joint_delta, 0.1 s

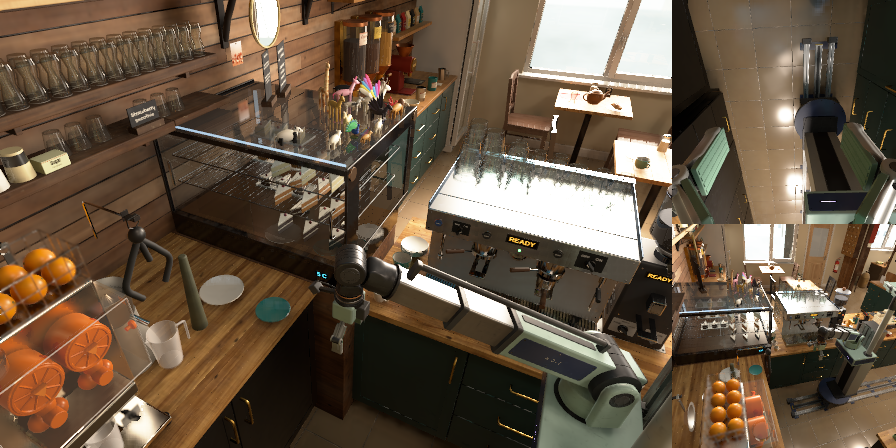R joints -25 116 116 138 0 -115 25, 633 276 387, 1 0 -100, 0 -100 0, 96. Torso joints 714. Base. Camera 322 916 1204, 39 -73 -56, -88 -47 0

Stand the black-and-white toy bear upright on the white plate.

R501499501501501500500500 B530500488
